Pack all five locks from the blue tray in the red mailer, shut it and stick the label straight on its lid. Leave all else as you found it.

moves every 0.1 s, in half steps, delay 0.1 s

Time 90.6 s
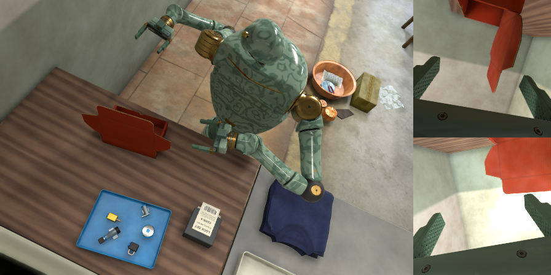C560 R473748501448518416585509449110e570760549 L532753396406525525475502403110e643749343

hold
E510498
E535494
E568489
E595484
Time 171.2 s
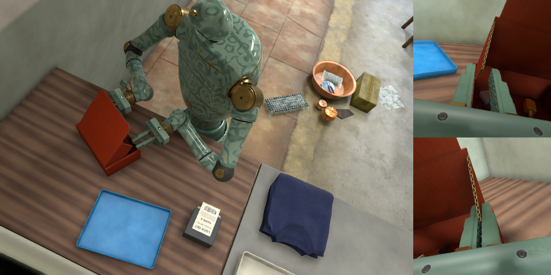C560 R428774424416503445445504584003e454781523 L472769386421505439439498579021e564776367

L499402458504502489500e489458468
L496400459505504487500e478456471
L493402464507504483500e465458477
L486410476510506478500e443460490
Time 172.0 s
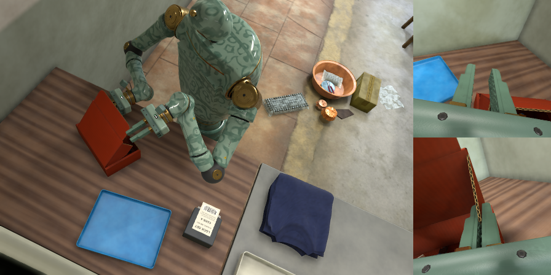C560 R428774424416503445445504584003e454781523 L469732376421533448446503584021e547760360

L465482549516516468497e436420499
L462488561515518470500e451400488
L460494569514520471497e457396494
L453498581513522473500e456410509
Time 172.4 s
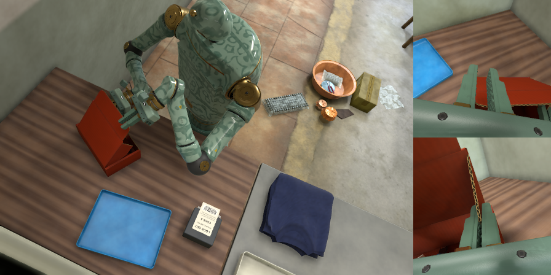C560 R428774424416503445445504584003e455781523 L462728385427556462456504590015e533744361

L448500590513526473497
L445504595514528476500
L447510594513528478497
L457528577509520484500e453514556
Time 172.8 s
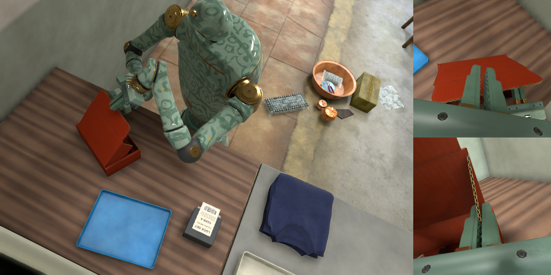C560 R428774424416503445445504584003e454781523 L451727403434573480473503596007e522730367

L470546552506514490500e472540544
L482550527
L493538512
L500520504
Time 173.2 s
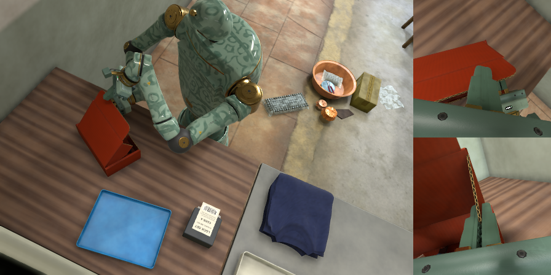C560 R428774424416503445445504584003e455781524 L443735415440579490484500599000e515735376

hold
hold
L500500500
L502502501
L509510508
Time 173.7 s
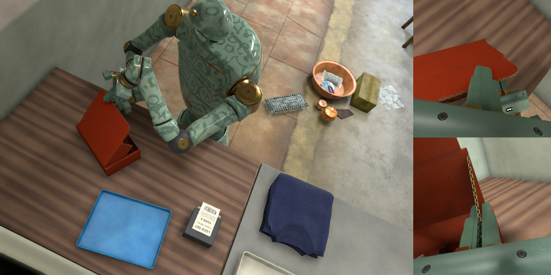C560 R428774424416503445445504584003e455781524 L443737415439579490484500599000e515737377

L518518513
L519524516
L514530515
L511536513
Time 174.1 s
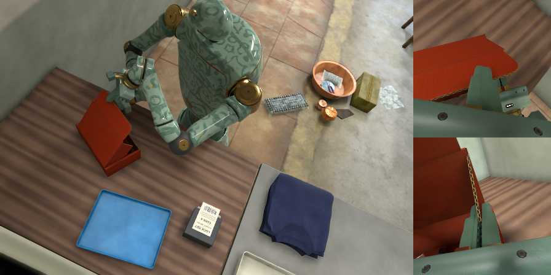C560 R428774424416503445445504584003e455781524 L446741417439579490484500599000e516739376

R499502502503500499500 L508540514e505536507
L503542511
L498544511
L495542509
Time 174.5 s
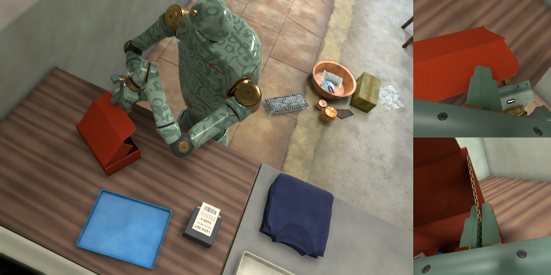C560 R428775424417503445445504583003e454781524 L448748420439579490484500599000e517745377

L497540510
L496538507
L495540504
L495540501
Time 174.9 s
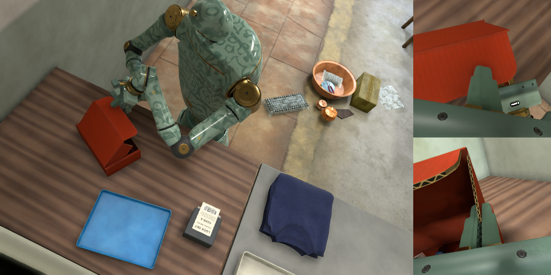C560 R428775424417503445445504583003e454781524 L447756421439579489484500599000e519751378

L496540500
L498532499
L499520497
L502506501
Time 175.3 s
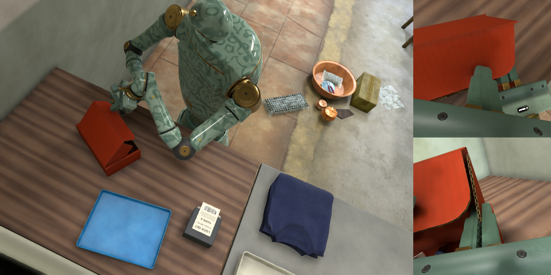C560 R428775424417503445445504583003e454781524 L446763421439579490484500599000e521756379

L502492504e497500505
L506478506
L508468507
L506468506
